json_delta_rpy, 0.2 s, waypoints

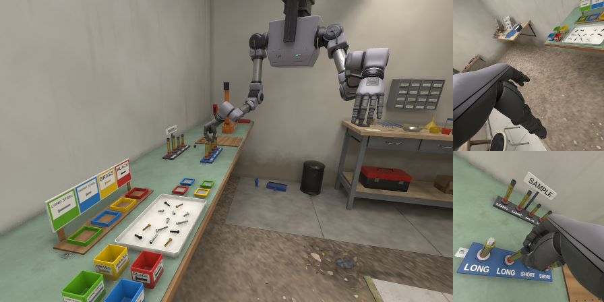R 395 -353 114, 0 0 -100, 5 -100 0, 17, tips 14 31 124, 22 65 126, 5 61 124, -12 43 56, -28 40 51. L 593 425 353, 0 0 -100, -100 0 0, 96, tips 15 12 123, 26 -105 124, 5 -106 125, -16 -106 122, -40 -102 103. Base. Camera 1463 430 464, -81 -50 -31, -53 85 2

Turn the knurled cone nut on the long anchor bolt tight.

{"right": {"position": {"x": -0.9, "y": -0.3, "z": 0.5}, "rotation": {"roll": 0.1, "pitch": 0.1, "yaw": 14.6}, "grip": 0.25, "thumb": {"thumb_x": 1.0, "thumb_y": -3.8, "thumb_z": 0.0}, "index": {"index_x": -0.1, "index_y": 2.5, "index_z": -0.7}, "middle": {"middle_x": 0.0, "middle_y": 4.3, "middle_z": 0.0}, "ring": {"ring_x": 0.2, "ring_y": -1.9, "ring_z": 8.8}, "little": {"little_x": 0.3, "little_y": -2.2, "little_z": 7.6}}, "left": {"position": {"x": -0.4, "y": 0.2, "z": -0.1}, "thumb": {"thumb_x": 0.0, "thumb_y": -0.1, "thumb_z": 0.0}}, "base": {"forward": -0.2, "left": 0.2, "turn_left": 0.0}}
